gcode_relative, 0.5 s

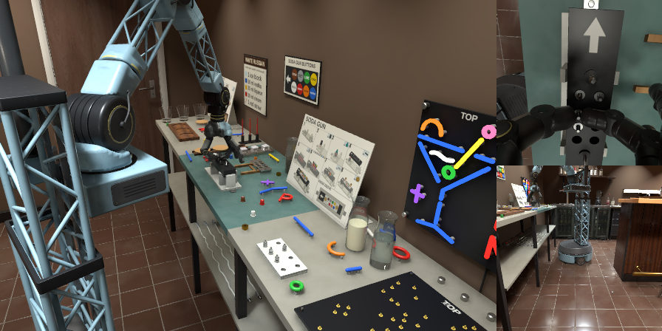R 640 286 992, 0 1 -100, 94 -34 0, 4, tips 0 -16 158, 30 94 177, 0 12 160, -30 95 176. Base. Camera -242 -886 1554, 62 69 -37, 74 -67 0

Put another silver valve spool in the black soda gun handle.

G91 G1 X0.0 Y0.0 Z0.0 A0.0 B0.0 C0.0 S13.1
M100 (thumb) 0.0 -5.4 0.1
M100 (index) 0.0 19.1 -10.1
M100 (middle) 0.0 5.5 0.1
M100 (ring) 0.0 17.3 -9.1
